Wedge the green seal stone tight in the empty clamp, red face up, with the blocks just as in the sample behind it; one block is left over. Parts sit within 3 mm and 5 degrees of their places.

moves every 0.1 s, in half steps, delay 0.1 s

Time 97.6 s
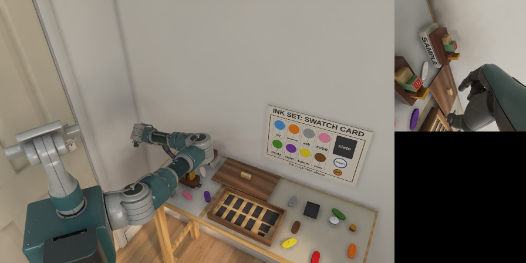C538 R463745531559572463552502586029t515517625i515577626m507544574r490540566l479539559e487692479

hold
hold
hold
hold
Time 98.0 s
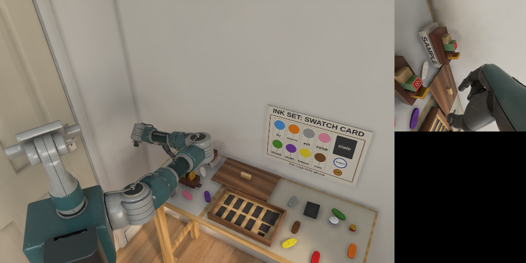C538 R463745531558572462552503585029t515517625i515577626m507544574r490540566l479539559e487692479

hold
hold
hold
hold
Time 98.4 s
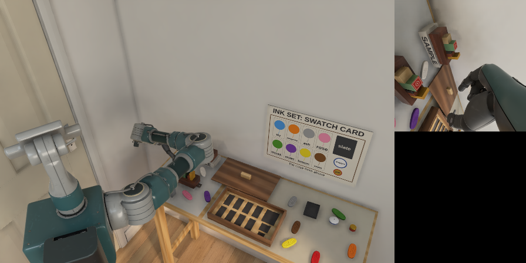C538 R463745531558572462552503585029t515517625i515577626m507544574r490540566l479539559e487692479

hold
hold
hold
hold
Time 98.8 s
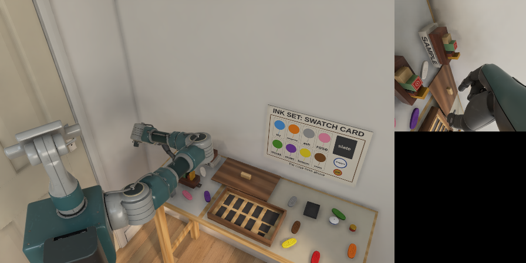C538 R463745531558572462552503585029t515517625i515577626m507544574r490540566l479539559e487692479

done
